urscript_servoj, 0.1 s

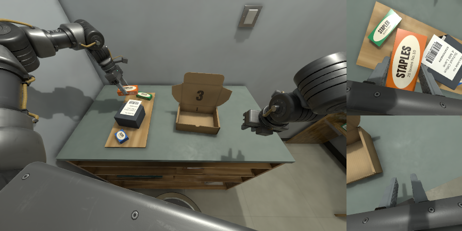R joints 123 30 -113 138 -71 -7 15, 461 -212 145, 37 0 -93, 0 -100 0, 27. L joints 114 46 -124 72 -69 37 -130, 592 418 126, 3 -33 -94, -93 -35 10, 57. Torso joints 720. Base. Head 14 49. Camera 127 19 532, 63 16 -76, 25 -97 0
servoj([2.1440, 0.5293, -1.9807, 2.4072, -1.2403, -0.1151, 0.2578]) # right
rq_move(193) # right
servoj([1.9860, 0.8092, -2.1592, 1.2538, -1.1961, 0.6493, -2.2733]) # left
rq_move(124) # left
set_torso([0.720])
set_base([0.000, 0.000, 0.0000])
set_head([0.2477, 0.8590])

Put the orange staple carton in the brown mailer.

servoj([2.1418, 0.5327, -1.9818, 2.4037, -1.2395, -0.1162, 0.2514]) # right
servoj([1.9745, 0.8780, -1.9849, 1.5497, -1.1742, 0.4375, -1.8308]) # left
rq_move(136) # left
set_head([0.2455, 0.8590])
